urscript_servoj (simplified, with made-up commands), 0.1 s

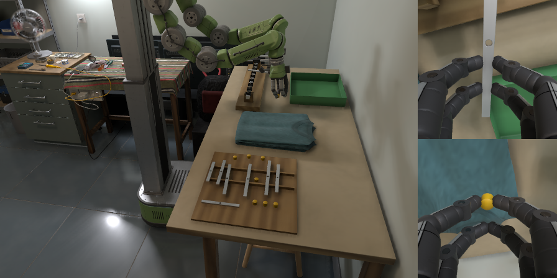R joints -6 16 26 68 131 125 70, 613 -162 163, 18 -6 -98, 33 95 0, 10, tips 18 -13 146, 18 13 146, -18 6 145, -18 -5 146. L joints -10 27 16 67 125 142 26, 591 105 166, -1 -1 -100, 32 95 -1, 7, tips 19 12 146, 18 -11 147, -18 -12 147, -18 11 146. Torso joints 814. Base. Camera 498 -1581 827, -14 83 -54, 99 14 -4
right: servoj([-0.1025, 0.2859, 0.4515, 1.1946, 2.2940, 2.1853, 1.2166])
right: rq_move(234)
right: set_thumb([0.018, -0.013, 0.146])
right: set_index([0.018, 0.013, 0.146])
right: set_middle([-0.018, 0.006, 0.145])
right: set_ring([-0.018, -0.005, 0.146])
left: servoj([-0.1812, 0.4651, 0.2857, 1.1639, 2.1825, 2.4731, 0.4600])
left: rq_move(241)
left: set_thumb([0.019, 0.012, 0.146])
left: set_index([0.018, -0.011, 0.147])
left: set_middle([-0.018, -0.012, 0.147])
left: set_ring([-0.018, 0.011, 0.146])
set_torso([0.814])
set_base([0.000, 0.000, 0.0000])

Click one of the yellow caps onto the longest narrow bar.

right: servoj([-0.0996, 0.2815, 0.4536, 1.1996, 2.2960, 2.1859, 1.2139])
right: rq_move(255)
right: set_thumb([0.018, -0.002, 0.142])
right: set_index([0.018, -0.001, 0.140])
right: set_middle([-0.018, -0.008, 0.139])
right: set_ring([-0.018, 0.009, 0.138])
left: servoj([-0.1845, 0.4629, 0.2885, 1.1656, 2.1768, 2.4769, 0.4596])
left: rq_move(255)
left: set_thumb([0.019, 0.001, 0.141])
left: set_index([0.018, 0.004, 0.140])
left: set_middle([-0.018, 0.004, 0.140])
left: set_ring([-0.018, -0.006, 0.139])
set_base([-0.012, 0.048, 0.0970])
